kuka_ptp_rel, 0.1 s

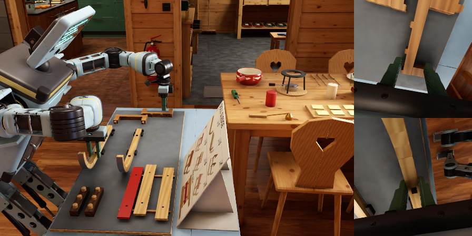R joints 133 31 -107 135 -89 74 13, 335 -97 43, 0 2 -100, -100 1 0, 22. L joints 125 50 -97 82 94 -88 31, 582 353 67, -1 -1 -100, 1 100 -1, 44. Torso joints 359. Base. Camera 746 -1314 777, -5 91 -42, 100 5 -1

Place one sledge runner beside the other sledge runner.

R: PTP_REL {A1 -0.33, A2 0.01, A3 -0.28, A4 -0.04, A5 -0.53, A6 -0.13, A7 0.04}
R: GRIP(0.0)
